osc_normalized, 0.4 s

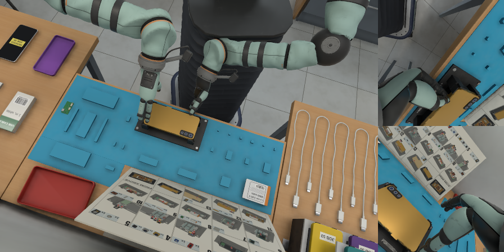R 343 -279 116, 0 0 -100, 93 -38 0, 81, tips 13 -10 103, 18 89 104, 3 90 105. L 339 -162 34, 86 -51 -6, 9 4 99, 0, tips 13 -34 104, 14 -44 105, 5 -37 56. Base. Camera 647 -244 724, -36 10 -93, 7 99 8

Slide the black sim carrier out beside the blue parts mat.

[0.000, 0.000, 0.000, 0.000, 0.000, 0.000, -1.00, 0.000, 0.000, 0.000, 0.000, 0.000, 0.000, 0.000, 0.000, 0.000, -0.015, 0.007, 0.000, 0.000, 0.000, 0.000, 1.00, 0.000, 0.000, 0.000, 0.000, 0.000, 0.000, 0.000, 0.000, -0.010, 0.000, 0.000, 0.000]
